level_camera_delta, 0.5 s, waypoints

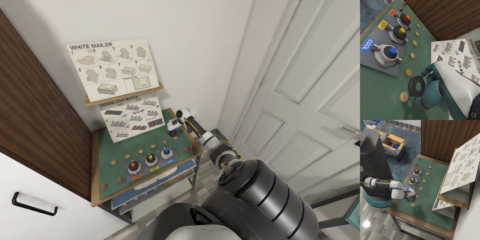R -50 648 576, -4 97 25, -99 0 -17, 34, tips 15 14 124, 15 82 125, 6 45 63, -11 43 56, -22 42 51. Base. Head -43 42. Camera 753, 0 67 74, 100 0 0

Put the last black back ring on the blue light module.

R466506394500521500485t501518498i501482498m500500500r500499500l501500500 B500500500
